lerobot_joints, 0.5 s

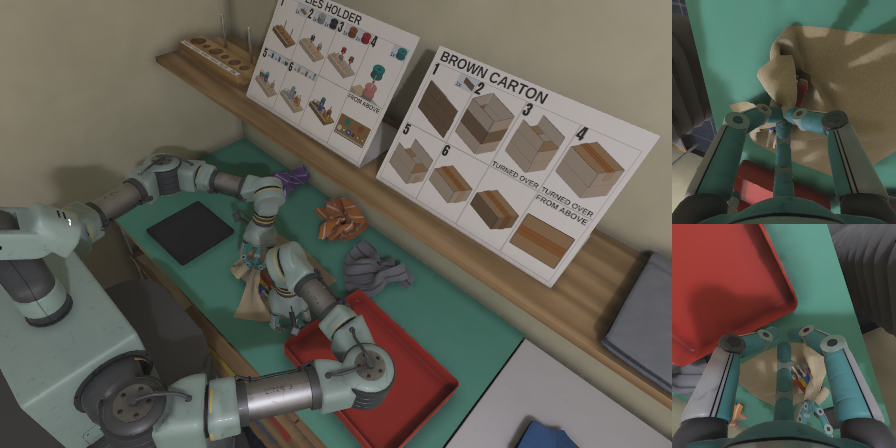R joints 86 36 -85 121 -130 115 109, 415 -135 100, 0 0 -100, -46 89 0, 10, tips 0 -13 147, 11 7 147, -11 7 147. L joints 84 23 -87 84 -121 118 63, 484 93 66, -28 -2 -96, 73 65 -23, 0, tips 0 9 144, 6 -5 143, -7 -5 143. Torso joints 294. Base. Camera 47 -579 1043, 53 46 -71, 70 -71 6
{"right_j1.pos": 86.0, "right_j2.pos": 36.3, "right_j3.pos": -84.9, "right_j4.pos": 120.8, "right_j5.pos": -130.1, "right_j6.pos": 115.0, "right_j7.pos": 108.8, "right_grip.pos": 7, "right_thumb_x.pos": 0.0, "right_thumb_y.pos": -13.3, "right_thumb_z.pos": 146.8, "right_index_x.pos": 11.4, "right_index_y.pos": 6.6, "right_index_z.pos": 146.7, "right_middle_x.pos": -11.4, "right_middle_y.pos": 6.8, "right_middle_z.pos": 147.0, "left_j1.pos": 83.5, "left_j2.pos": 22.6, "left_j3.pos": -87.5, "left_j4.pos": 84.2, "left_j5.pos": -120.8, "left_j6.pos": 118.0, "left_j7.pos": 62.9, "left_grip.pos": 0, "left_thumb_x.pos": 0.0, "left_thumb_y.pos": 8.5, "left_thumb_z.pos": 143.6, "left_index_x.pos": 6.2, "left_index_y.pos": -4.6, "left_index_z.pos": 143.3, "left_middle_x.pos": -6.7, "left_middle_y.pos": -4.7, "left_middle_z.pos": 143.4, "t1.pos": 294.3, "forward.pos": 0.0, "left.pos": 0.0, "turn_left.pos": 0.0}

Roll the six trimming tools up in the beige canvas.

{"right_j1.pos": 85.9, "right_j2.pos": 36.3, "right_j3.pos": -84.9, "right_j4.pos": 120.8, "right_j5.pos": -130.1, "right_j6.pos": 115.0, "right_j7.pos": 108.8, "right_grip.pos": 7, "right_thumb_x.pos": 0.0, "right_thumb_y.pos": -13.7, "right_thumb_z.pos": 146.3, "right_index_x.pos": 11.7, "right_index_y.pos": 6.4, "right_index_z.pos": 146.5, "right_middle_x.pos": -11.9, "right_middle_y.pos": 6.9, "right_middle_z.pos": 146.5, "left_j1.pos": 82.1, "left_j2.pos": 20.4, "left_j3.pos": -89.0, "left_j4.pos": 77.8, "left_j5.pos": -121.0, "left_j6.pos": 116.4, "left_j7.pos": 59.4, "left_grip.pos": 24, "left_thumb_x.pos": 0.0, "left_thumb_y.pos": -17.8, "left_thumb_z.pos": 124.3, "left_index_x.pos": -24.5, "left_index_y.pos": 14.5, "left_index_z.pos": 111.8, "left_middle_x.pos": 24.8, "left_middle_y.pos": 14.6, "left_middle_z.pos": 111.8, "t1.pos": 294.3, "forward.pos": 0.1, "left.pos": 0.1, "turn_left.pos": 0.0}
